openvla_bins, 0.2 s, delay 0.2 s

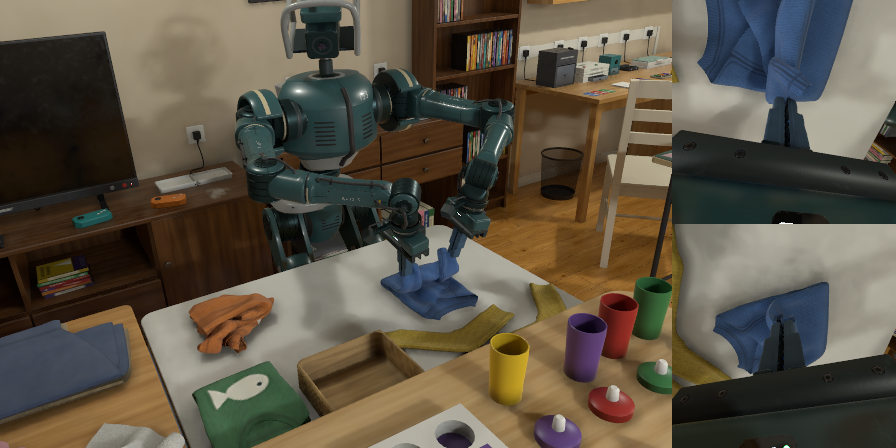R 158 102 1282, 8 76 65, -52 -52 68, 3. L 283 65 1343, -18 84 51, -44 -53 72, 2. Base. Camera 1496, -6 -90 -42

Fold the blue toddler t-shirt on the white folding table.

133 142 127 131 125 129 0 132 142 127 131 127 131 0 128 128 128
